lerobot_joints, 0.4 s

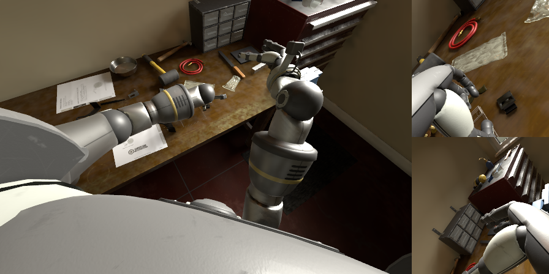R joints 14 -15 -12 129 3 -59 75, 560 -4 365, 55 82 -13, 82 -56 -9, 81, tips 13 -10 103, 18 89 104, 3 90 105, -11 90 102, -24 88 86. L joints 47 25 -61 75 8 -71 83, 638 163 25, 5 -1 -100, -86 -52 -4, 22, tips 13 -15 91, 14 -63 91, 5 -36 57, -8 -35 49, -19 -34 45. Torso joints 275. Camera 149 17 599, 48 13 -87, 26 -97 0
{"right_j1.pos": 13.8, "right_j2.pos": -14.9, "right_j3.pos": -12.2, "right_j4.pos": 129.2, "right_j5.pos": 2.7, "right_j6.pos": -59.5, "right_j7.pos": 74.9, "right_grip.pos": 100, "right_thumb_x.pos": 12.5, "right_thumb_y.pos": -10.4, "right_thumb_z.pos": 103.3, "right_index_x.pos": 17.7, "right_index_y.pos": 89.0, "right_index_z.pos": 104.3, "right_middle_x.pos": 3.3, "right_middle_y.pos": 89.6, "right_middle_z.pos": 105.3, "right_ring_x.pos": -10.5, "right_ring_y.pos": 89.9, "right_ring_z.pos": 102.2, "right_little_x.pos": -23.7, "right_little_y.pos": 87.8, "right_little_z.pos": 85.8, "left_j1.pos": 47.3, "left_j2.pos": 24.5, "left_j3.pos": -61.0, "left_j4.pos": 74.7, "left_j5.pos": 7.7, "left_j6.pos": -71.1, "left_j7.pos": 83.0, "left_grip.pos": 27, "left_thumb_x.pos": 13.3, "left_thumb_y.pos": -15.0, "left_thumb_z.pos": 90.8, "left_index_x.pos": 13.6, "left_index_y.pos": -62.7, "left_index_z.pos": 91.2, "left_middle_x.pos": 5.0, "left_middle_y.pos": -36.3, "left_middle_z.pos": 56.9, "left_ring_x.pos": -8.1, "left_ring_y.pos": -35.1, "left_ring_z.pos": 48.9, "left_little_x.pos": -18.6, "left_little_y.pos": -34.1, "left_little_z.pos": 44.9, "t1.pos": 275.1}

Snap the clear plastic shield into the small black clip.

{"right_j1.pos": 13.8, "right_j2.pos": -14.9, "right_j3.pos": -12.2, "right_j4.pos": 129.2, "right_j5.pos": 2.6, "right_j6.pos": -59.5, "right_j7.pos": 74.9, "right_grip.pos": 100, "right_thumb_x.pos": 12.5, "right_thumb_y.pos": -10.3, "right_thumb_z.pos": 103.3, "right_index_x.pos": 17.8, "right_index_y.pos": 89.0, "right_index_z.pos": 104.3, "right_middle_x.pos": 3.3, "right_middle_y.pos": 89.6, "right_middle_z.pos": 105.3, "right_ring_x.pos": -10.6, "right_ring_y.pos": 89.9, "right_ring_z.pos": 102.2, "right_little_x.pos": -23.7, "right_little_y.pos": 87.8, "right_little_z.pos": 85.8, "left_j1.pos": 41.8, "left_j2.pos": 33.1, "left_j3.pos": -57.1, "left_j4.pos": 84.0, "left_j5.pos": 8.5, "left_j6.pos": -74.8, "left_j7.pos": 86.9, "left_grip.pos": 27, "left_thumb_x.pos": 13.5, "left_thumb_y.pos": -14.9, "left_thumb_z.pos": 90.9, "left_index_x.pos": 13.6, "left_index_y.pos": -63.7, "left_index_z.pos": 91.2, "left_middle_x.pos": 5.0, "left_middle_y.pos": -36.3, "left_middle_z.pos": 61.3, "left_ring_x.pos": -8.1, "left_ring_y.pos": -33.8, "left_ring_z.pos": 54.2, "left_little_x.pos": -18.1, "left_little_y.pos": -33.1, "left_little_z.pos": 47.8, "t1.pos": 275.1}
